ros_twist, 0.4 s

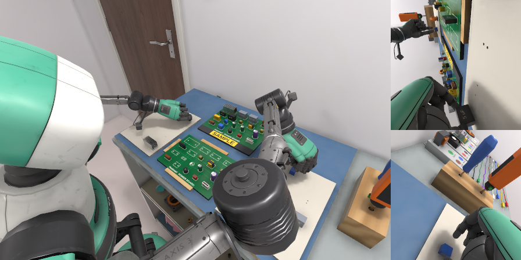R 668 -81 59, 0 -1 -100, 34 -94 0, 21, tips 15 21 124, 15 71 125, 7 44 74, -10 40 66, -21 39 59. L 498 356 50, 77 30 -57, -37 93 -2, 14, tips 15 -27 125, 15 -67 125, 7 -45 63, -10 -42 56, -21 -42 51. Base. Camera 271 -308 551, 28 71 -64, 89 -44 -10

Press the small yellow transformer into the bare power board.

right_twist: {linear: {x: 0.000, y: 0.000, z: 0.000}, angular: {x: 0.00, y: 0.00, z: 0.00}}
right_gripper: {position: 0.021}
right_thumb: {thumb_x: 0.000, thumb_y: 0.000, thumb_z: 0.000}
right_index: {index_x: 0.000, index_y: 0.000, index_z: 0.000}
right_middle: {middle_x: 0.000, middle_y: 0.000, middle_z: 0.000}
right_ring: {ring_x: 0.000, ring_y: 0.000, ring_z: 0.000}
right_little: {little_x: 0.000, little_y: 0.000, little_z: 0.000}
left_twist: {linear: {x: 0.001, y: 0.000, z: 0.026}, angular: {x: 0.00, y: 0.00, z: 0.00}}
left_gripper: {position: 0.026}
left_thumb: {thumb_x: -0.001, thumb_y: 0.020, thumb_z: 0.000}
left_index: {index_x: -0.001, index_y: -0.023, index_z: 0.001}
left_middle: {middle_x: 0.000, middle_y: 0.003, middle_z: 0.015}
left_ring: {ring_x: 0.000, ring_y: 0.001, ring_z: 0.013}
left_little: {little_x: 0.001, little_y: 0.005, little_z: 0.013}
cmd_vel: {linear: {x: 0.000, y: 0.000}, angular: {z: 0.000}}
